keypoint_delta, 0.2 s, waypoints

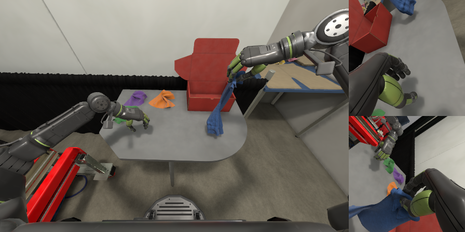R 223 227 388, -21 92 33, -97 -25 8, 2, tips 18 42 122, 22 61 126, 4 58 126, -13 52 121, -27 55 109. L -177 482 351, 0 100 0, -93 0 -37, 40, tips 15 -19 124, 21 -75 125, 4 -74 125, -13 -75 122, -28 -77 109. Base. Head 0 48. Camera 1361, 0 74 67, 100 0 0

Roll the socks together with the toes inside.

R510491502497499501506502500t499521490i498483494m500491496r500500500l500500500 L500500500496500498505500501t500500500i500500500m500500500l500499500 B500500500
